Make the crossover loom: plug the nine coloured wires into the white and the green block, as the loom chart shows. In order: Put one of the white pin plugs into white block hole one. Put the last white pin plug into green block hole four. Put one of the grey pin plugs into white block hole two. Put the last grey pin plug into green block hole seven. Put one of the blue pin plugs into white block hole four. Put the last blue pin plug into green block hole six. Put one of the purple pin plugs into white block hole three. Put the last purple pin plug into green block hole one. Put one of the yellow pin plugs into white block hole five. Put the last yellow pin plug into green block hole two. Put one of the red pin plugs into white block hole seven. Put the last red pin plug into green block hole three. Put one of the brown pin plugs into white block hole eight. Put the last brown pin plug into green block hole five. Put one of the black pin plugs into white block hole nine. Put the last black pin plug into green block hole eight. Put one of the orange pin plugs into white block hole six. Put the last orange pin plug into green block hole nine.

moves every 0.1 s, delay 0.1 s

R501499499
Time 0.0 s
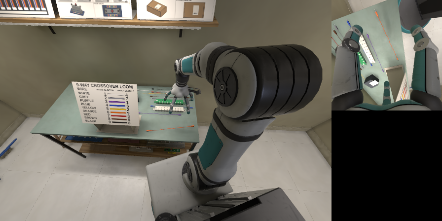C553 R521641373500600500405500470158t500410647i585472647m553573647r447573647l415472647e534530285 E483553

Ri502499499l498499499
Ri510497495l490497495
Ri519494490l481494490
Ri518494489l482494489
Ri517495487l483495487
Ri509497492l491497492
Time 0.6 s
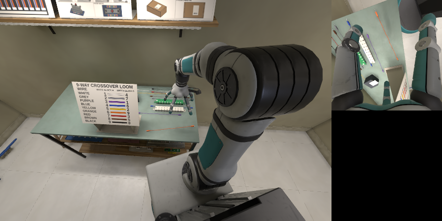C553 R521641373500600500405500470158t500410647i605466636m553573647r447573647l395466636e534530285 E483553

Ri509497492l491497492
hold
Ri504499496l496499496
R502500501500506500500t500504500m498497500r502497500
R502501504500515500500t500507500m496494500r504494500
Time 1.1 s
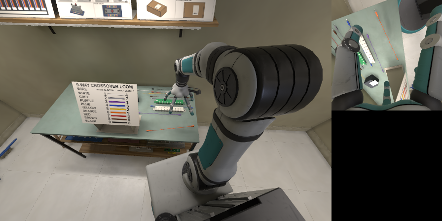C553 R521641373500600500403500474158t500411647i613464629m552572647r448572647l387464629e534530285 E483553

R503502507500526500500t500510500m494492500r506492500
R504503509500535500500t500510500m494492500r506492500
R504504510500539500500t500508500m494492500r506492500
R504504511500541500500t500506500m494492500r506492500
R504503511501542500500t500505500m494491500r506491500
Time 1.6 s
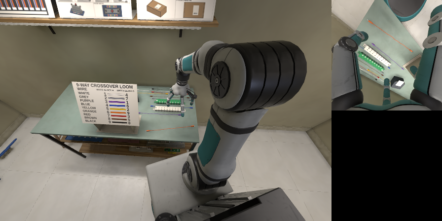C553 R522644378500600499408500539130t500426647i613464629m543559647r457559647l387464629e534531291 E483553

R504503511501542500500t500506500m494491500r506491500
R505504510500541500500t500507500m494491500r506491500
R505503510500541500500t500508500m493491500r507491500
R504503510501541500500t500508500m493491500r507491500
R504503511501541500500t500508500m493491500r507491500
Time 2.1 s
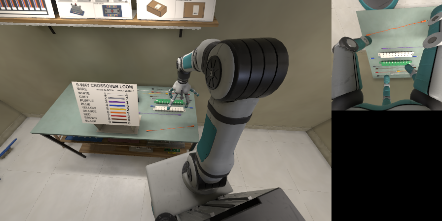C553 R524646384500600500464500593100t500437647i613464629m533545647r467545647l387464629e534532297 E483553

R504503511500542500500t500508500m493491500r507491500
R505504510500542500500t500508499m493491496r507491496
R505504510501541500500t500509500m493491492r507491492
R504503510501541500500t500509500m494491489r506491489
R504503511500542500500t500510498m494491489r506491489
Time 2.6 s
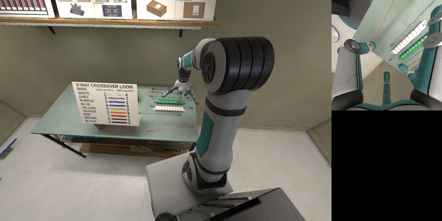C553 R526648391500600500543500590067t500451647i613464629m522530639r478530639l387464629e534534303 E483553

R505504510500542501500t500511494m494492493r506492493
R504503510501540500500t500511490m494492497r506492497
R504503509501538500500t500510488m497495499r503495499
R503502507501531500500t500510492m497496500r503496500
R503501505500521500500t500510496m497496500r503496500
